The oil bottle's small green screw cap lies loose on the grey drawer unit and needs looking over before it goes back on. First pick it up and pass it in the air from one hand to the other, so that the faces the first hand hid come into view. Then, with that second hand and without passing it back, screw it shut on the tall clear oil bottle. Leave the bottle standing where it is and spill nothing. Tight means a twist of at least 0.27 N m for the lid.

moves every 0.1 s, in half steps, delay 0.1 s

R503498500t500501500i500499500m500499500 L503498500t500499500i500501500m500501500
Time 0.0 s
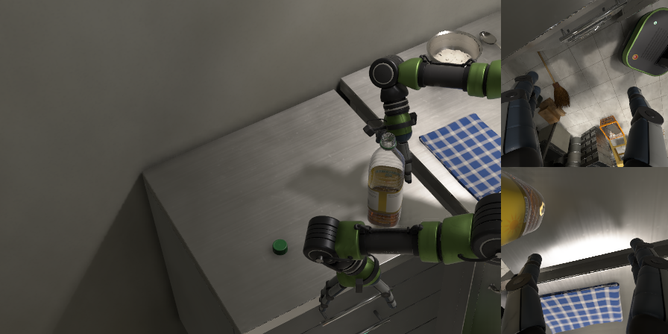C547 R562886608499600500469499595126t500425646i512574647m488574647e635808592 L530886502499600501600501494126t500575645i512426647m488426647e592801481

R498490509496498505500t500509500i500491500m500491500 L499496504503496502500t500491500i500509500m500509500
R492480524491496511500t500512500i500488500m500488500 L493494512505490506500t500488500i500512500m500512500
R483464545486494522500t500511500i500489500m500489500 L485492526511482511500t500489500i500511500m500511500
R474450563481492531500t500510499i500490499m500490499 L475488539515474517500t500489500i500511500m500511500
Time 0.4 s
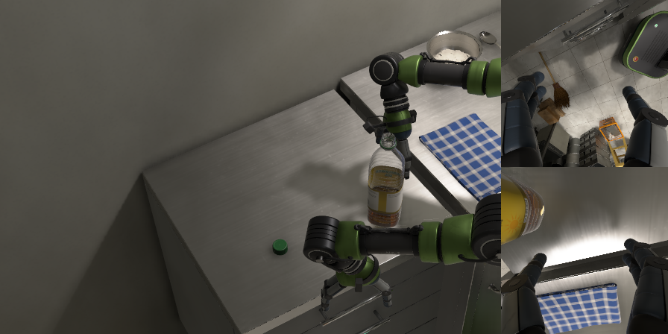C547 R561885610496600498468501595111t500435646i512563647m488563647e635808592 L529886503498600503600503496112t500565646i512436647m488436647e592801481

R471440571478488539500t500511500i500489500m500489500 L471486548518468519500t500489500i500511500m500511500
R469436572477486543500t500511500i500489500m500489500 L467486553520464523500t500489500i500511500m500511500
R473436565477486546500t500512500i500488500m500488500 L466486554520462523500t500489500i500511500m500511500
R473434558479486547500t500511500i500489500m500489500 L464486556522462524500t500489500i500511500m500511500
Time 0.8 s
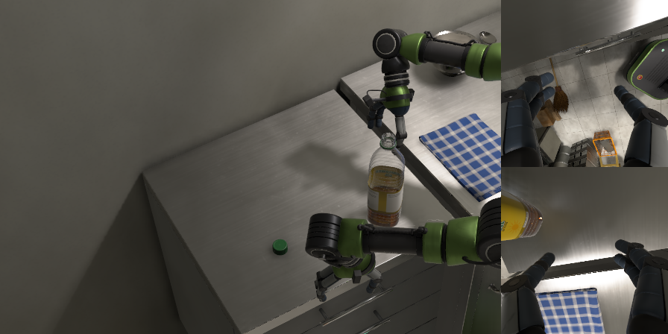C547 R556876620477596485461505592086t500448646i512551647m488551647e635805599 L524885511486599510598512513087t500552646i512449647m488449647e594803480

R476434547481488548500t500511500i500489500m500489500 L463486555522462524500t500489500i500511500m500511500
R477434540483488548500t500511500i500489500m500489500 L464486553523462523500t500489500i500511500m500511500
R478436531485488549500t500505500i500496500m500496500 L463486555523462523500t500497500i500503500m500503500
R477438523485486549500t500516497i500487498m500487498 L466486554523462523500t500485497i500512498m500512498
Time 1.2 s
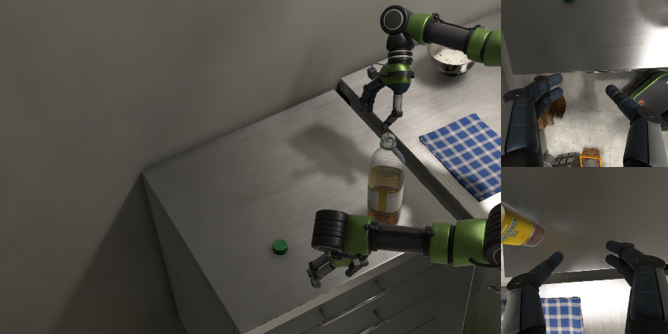C547 R551866627456586473454504589060t500461646i512538647m488538647e637803606 L517882520472594516591522535061t500539646i512462647m488462647e598806480

R479438514485486549500t500504499i500497499m500497499 L464488556522462524500t500497499i500502499m500502499
R480440507487488550500t500516497i500487498m500487498 L464486556522462524500t500484497i500513498m500513498
R481440498487488550500t500495501i500502501m500502501 L464488556520462523500t500503501i500499501m500499501
R481442493487490550500i500503501m500503501 L463486555522462524500
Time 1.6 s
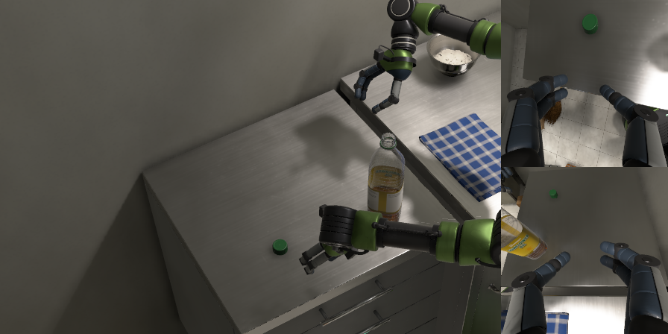C547 R547857629438569463448498585038t500473644i512529645m488529645e638802610 L511881528457588519579527555042t500528644i512470646m488470646e602809481

R482442484487490550500 L464486556522462524500
R481446475487490550500 L464488553522462524500
R482448468488490551500t500499500 L464488556522462524500
R482448461488490551500 L464488556522462524500
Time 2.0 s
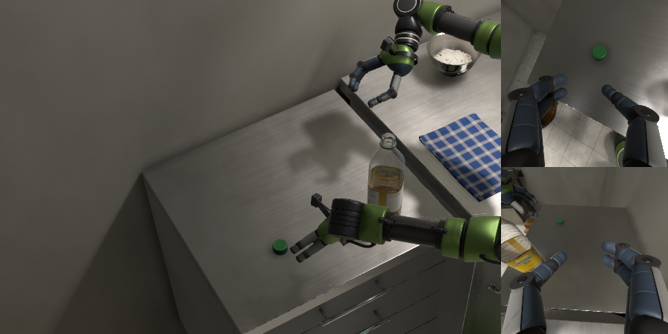C547 R544848627424548455445490583051t500465645i512533647m488533647e640804610 L504879537442580518563529572051t500535645i512466647m488466647e604810483

R485450453485492552500 L463488558522462524500
R486452446485492552500 L463486558522464524500
R490458441485494549500 L465488552520466523500
R490462441487496543500 L470488545518468519500
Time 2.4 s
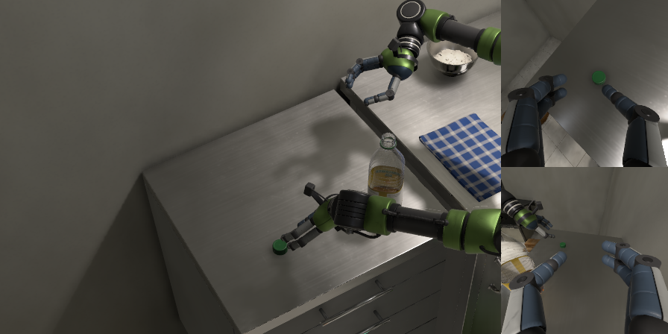C547 R541841621418526450445482581051t500465645i512533647m488533647e642806608 L499877545431571514546527585052t500535645i512466647m488466647e605810487

R494470445488496536500 L475490539515474517500
R497476455491498528500 L480490530512478514500
R498482466493498519500 L489494521508486509500
L494494511505492506500
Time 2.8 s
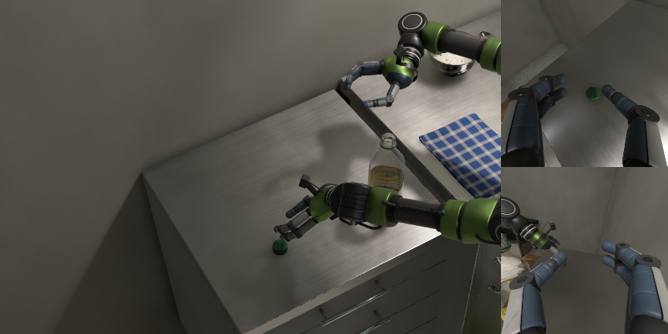C547 R539835613415503447448476582051t500465645i512533647m488533647e643809604 L493876552423563508528523593052t500535645i512466647m488466647e604807492

hold
hold
hold
hold
hold
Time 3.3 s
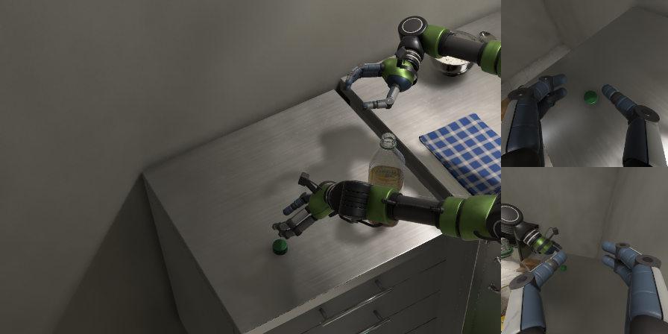C547 R539834611416500446448475582051t500465645i512533647m488533647e644809603 L493876553421561507525522594052t500535645i512466647m488466647e603806493

hold
R504496495 L504496495
L505494494
R505496494
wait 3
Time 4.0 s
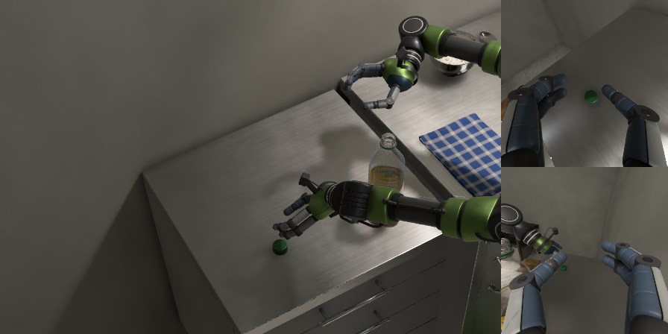C547 R539834611416500446448475582051t500465645i512533647m488533647e644810603 L493875553421561507526522594052t500535645i512466647m488466647e604807492

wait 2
R501496498
Re497510500 Le500512500
Re500522500 Le504524498
R502496497e502534497 L504496498e506538495
Re502540497 Le508544496
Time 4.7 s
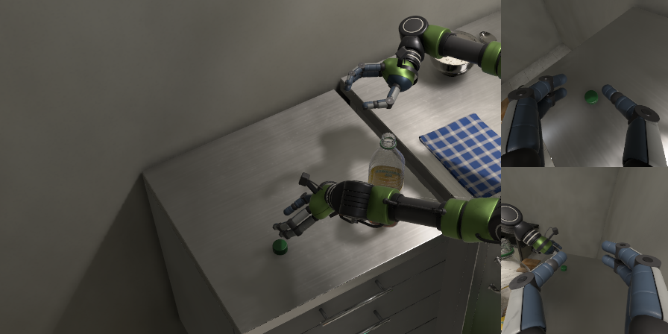C547 R539834611416500446448475582051t500465645i512533647m488533647e644811603 L493875553421561507526522594052t500535645i512466647m488466647e604808492

Re502546497 Le508550496
Re501552498 Le508556496
Re501556498 Le506560495
Re500558500 Le505562496
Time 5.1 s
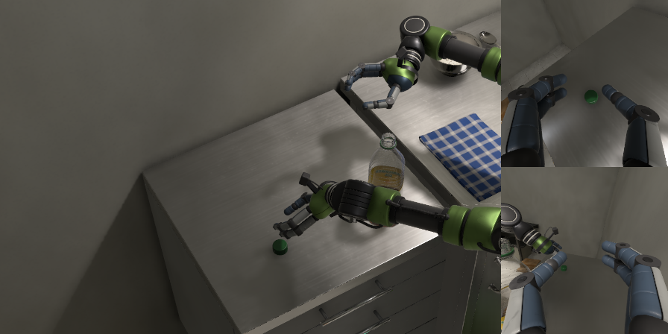C547 R539834611416500446448475582051t500465645i512533647m488533647e645818602 L493875553421561507526522594052t500535645i512466647m488466647e606816491

Re500558500 Le504562498
Re497558500 Le501560498
Re496556502 Le501560498
Re495556504 Le500558500
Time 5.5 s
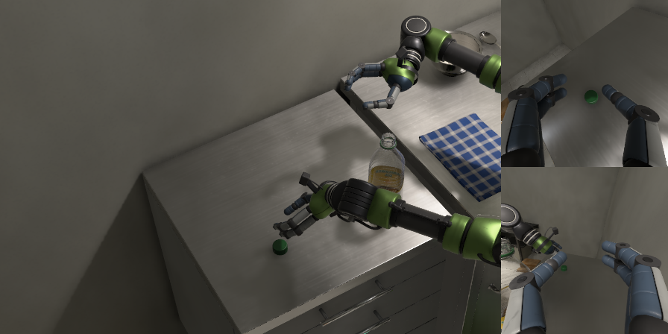C547 R539834611416500446448475582051t500465645i512533647m488533647e646827601 L493875553421561507526522594052t500535645i512466647m488466647e608826490

Re495552504 Le497554500
R502498497e495546504 L501498498e496548502
Re495540504 Le496540502
Re495532504 Le495534504
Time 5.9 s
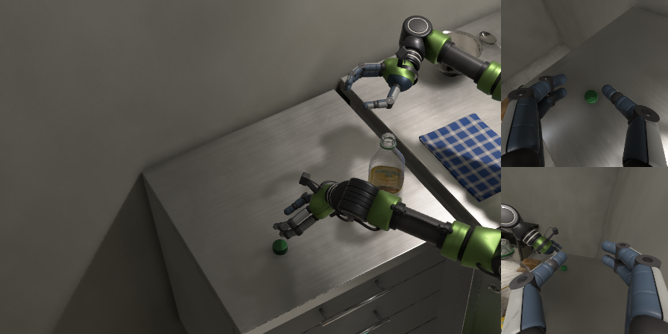C547 R539834611416500446448475582051t500465645i512533647m488533647e646836602 L493875553421561507526522594052t500535645i512466647m488466647e608836490

Re495526504 L501500498e495526504
R501500498 Le495518504
hold
hold
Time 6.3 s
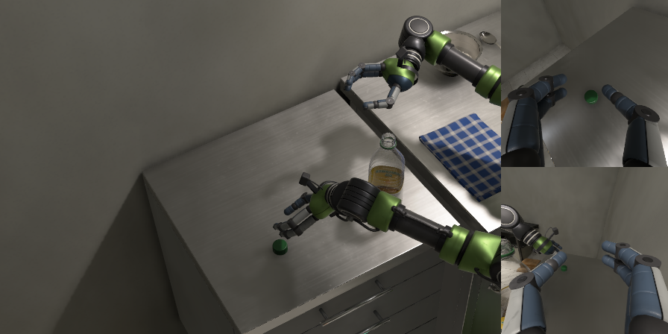C547 R539834610416500446448475582051t500465645i512533647m488533647e645841602 L493875553421561507526522594052t500535645i512466647m488466647e608841490

hold
hold
R502498497 L497518498
L492540501
L484568505
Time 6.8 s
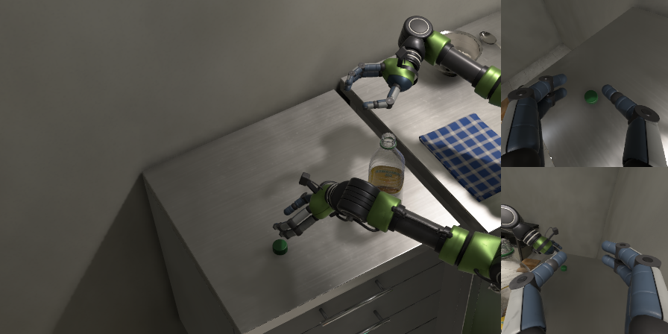C547 R539834611416500446448475582051t500465645i512533647m488533647e645841602 L493876553421561507526522594052t500535645i512466647m488466647e608841490

L480588507
L484590505
L489580501
L496562499
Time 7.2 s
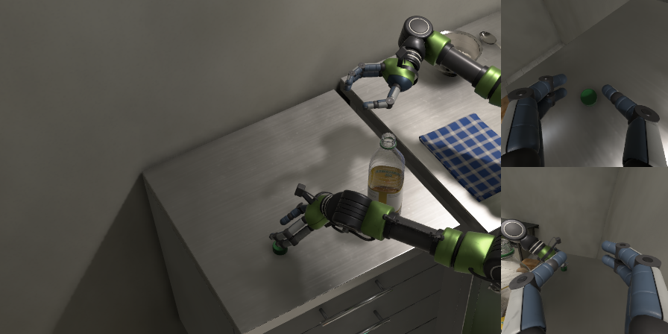C547 R539834611416500446448475582051t500465645i512533647m488533647e645841602 L490887554421561507526522594052t500535645i512466647m488466647e605838492

L500544497
L502530497
L502520497
hold
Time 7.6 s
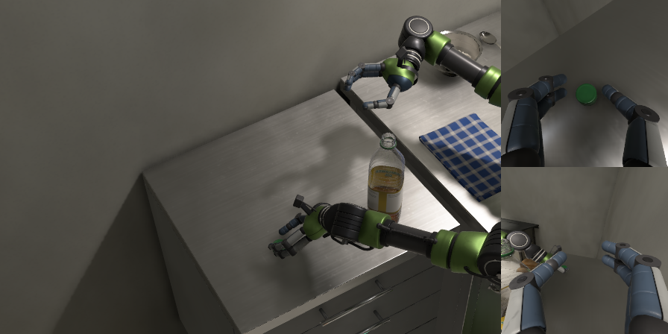C547 R539834611416500446448475582051t500465645i512533647m488533647e645841602 L489896554421561507525522594052t500535645i512466647m488466647e602836493

L501504498
hold
hold
hold
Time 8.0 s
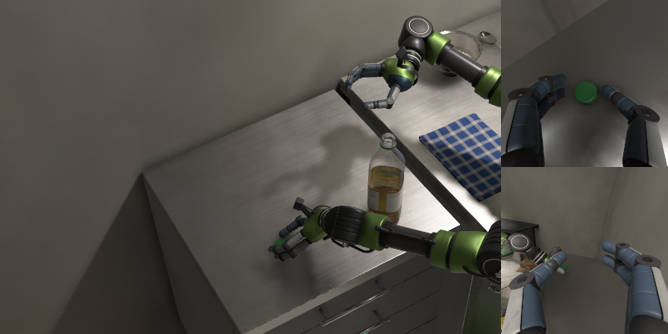C547 R539834611416500446448475582051t500465645i512533647m488533647e645841602 L489898555421561507526522594052t500535645i512466647m488466647e602836493

L503500500
L501504498
hold
hold
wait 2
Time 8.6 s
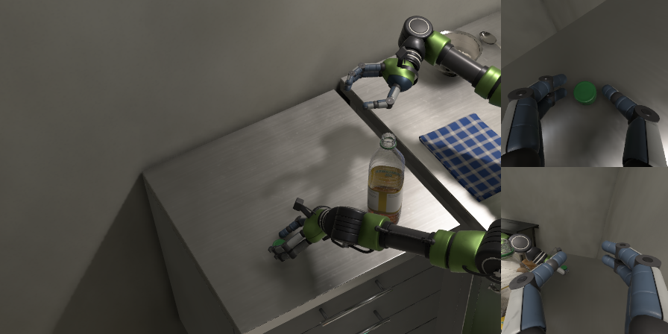C547 R539834611416500446448475582051t500465645i512533647m488533647e645841602 L489898555421561507526522594052t500535645i512466647m488466647e601835494

hold
Lt500491500m500515501
Lm500512502
Lm500513501
Lm500515499
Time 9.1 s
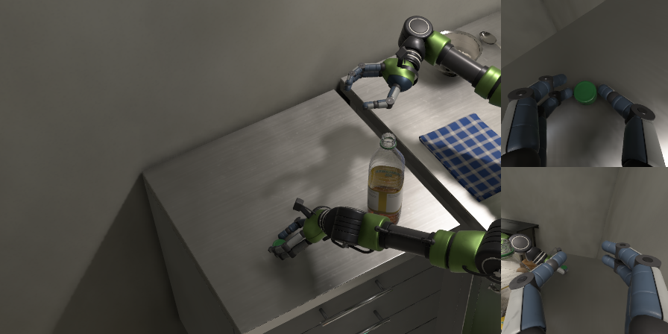C547 R539834611416500446448475582051t500465645i512533647m488533647e645841602 L489898555421561507526522594040t500528646i512466647m488476648e601835493

Lt500497500m500516498
Lt500495500m500516497
Lt500492499m500518495
Lt500488498
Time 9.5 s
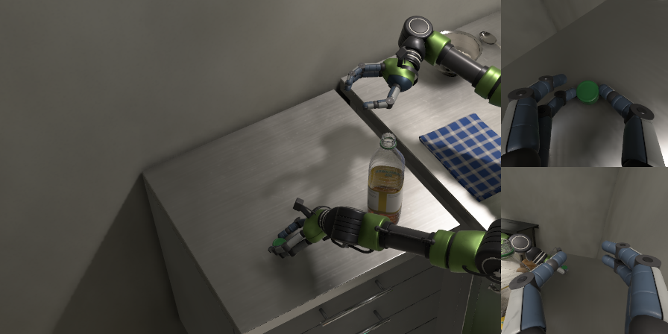C547 R539834611416500446448475582051t500465645i512533647m488533647e645841602 L489898555421561507526522594038t500530647i512466647m488482649e601835493

Lt500485496
Lt500482494
hold
hold
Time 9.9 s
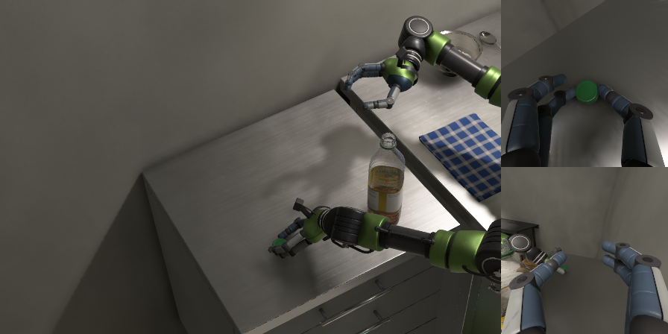C547 R539834611416500446448475582051t500465645i512533647m488533647e645841602 L489898555421561507526522594036t500526645i512466647m488480650e601835494

L504474501
L506448505501502498500
L517414518501506498500
L527390531500512500500
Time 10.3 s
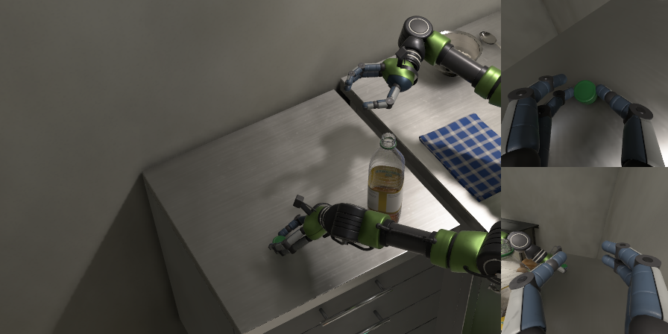C547 R539834611416500446448475582051t500465645i512533647m488533647e645841602 L489895555421562507526522594035t500524645i512466647m488479651e602836493

L539378545500518500500
L546376555500522500500
L548378562500524500500
L551382568500526500500
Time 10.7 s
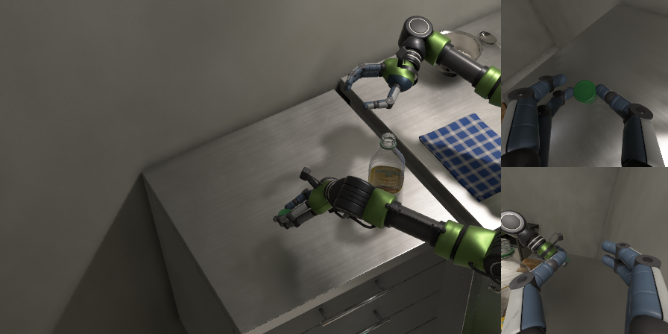C547 R540834611416500446448475582051t500465645i512533647m488533647e645841602 L495877563423562515535522591035t500524645i512466647m488479651e606839493

L555384570500526500500
L556386571500528500500
L557386574500528500500
R501498496 L557386574500530500500
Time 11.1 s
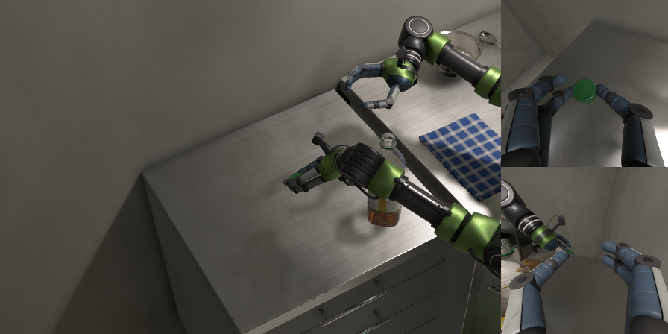C547 R539834611416500446448475582051t500465645i512533647m488533647e645841602 L503859574425562525547522585035t500524644i512466647m488479651e607838496

R489500489 L558386575500530500500
R473502479502500501500 L557388574500528500500
R453500469 L551398568500526500500
R437498457 L546408558502524501500
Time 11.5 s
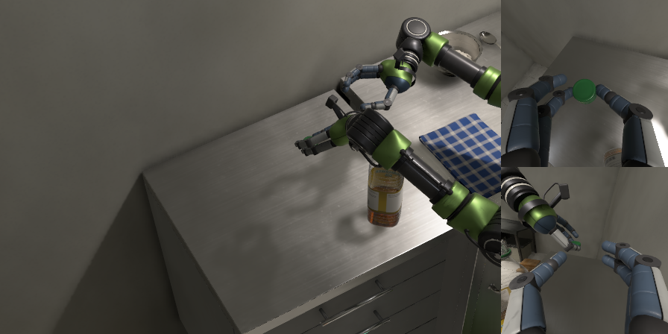C547 R538834610416500446448475582051t500465645i512533647m488533647e644841602 L510844585429562535558522578035t500524644i512466647m488479651e605834502

R428492449 L537428547500520500500
R425488447 L529442535502514501500
R434486451 L520464520500508500500
R446486458
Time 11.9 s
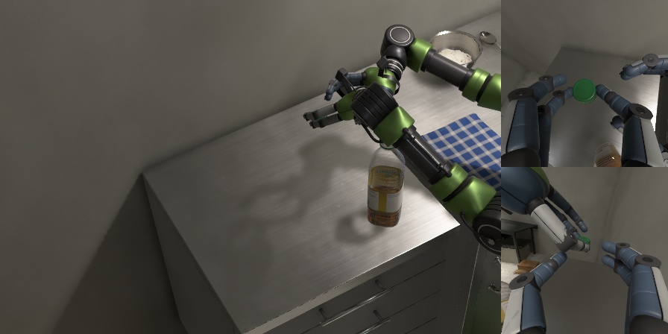C547 R526834602416500446448475582052t500465645i512533647m488533647e638838601 L517831594434561543567523571035t500524644i512466647m488479651e603829507

R462488468 L506492502
R474490478 L503496500501502498500
R484494485
hold
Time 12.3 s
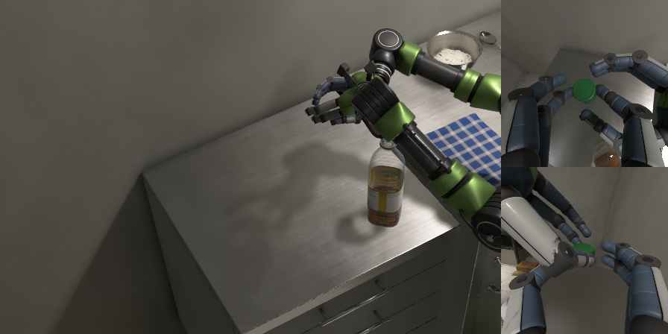C547 R520832598416500446448475582052t500465645i512533647m488533647e634835600 L518830595435562544568522570035t500524644i512466647m488479651e602828508

hold
hold
hold
R498496496
R495496494
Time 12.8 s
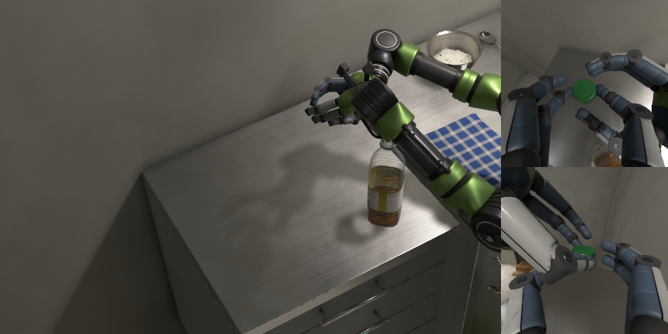C547 R519832597416500446448475582052t500465645i512533647m488533647e633834600 L517830595435562544568522570035t500524644i512466647m488479651e602828508

hold
hold
hold
hold
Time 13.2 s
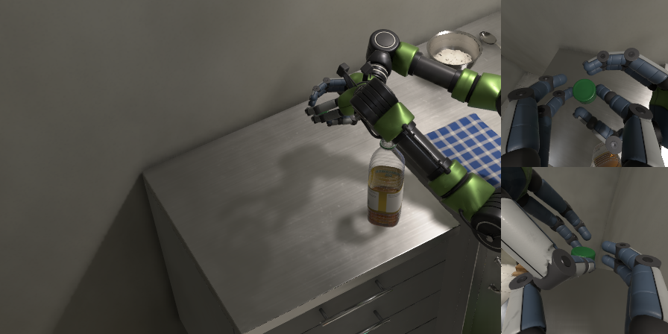C547 R518832597416500446448475582052t500465645i512533647m488533647e632834600 L517830595435562544568522570035t500524644i512466647m488479651e602828508

Rt500509500m500491500
Rm500488502
Rt500508500m500488502
Rm500487501
Rt500505500m500485498
